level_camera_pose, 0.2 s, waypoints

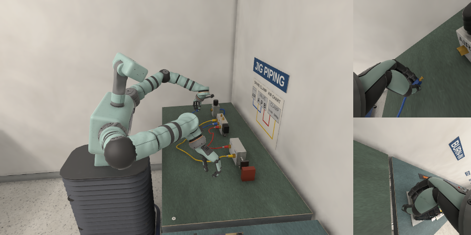R 102 567 670, 0 100 0, 75 0 -66, 25, tips 13 20 105, 17 58 105, 3 58 105. L 120 698 1528, -1 100 -1, 49 -1 -87, 9, tips 13 -27 104, 17 -48 106, 4 -49 104. Base. Camera 781, -2 44 90, 100 5 0
R525642417500600500575500434025t500500500i500500500m500500500 L530674632499600499549499413009t500500500i500500500m500500500 B500500500

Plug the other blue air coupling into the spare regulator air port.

R525642417499600500575500434024m500500501 L537677640500600499530499405000t502482493i499513494m500504498
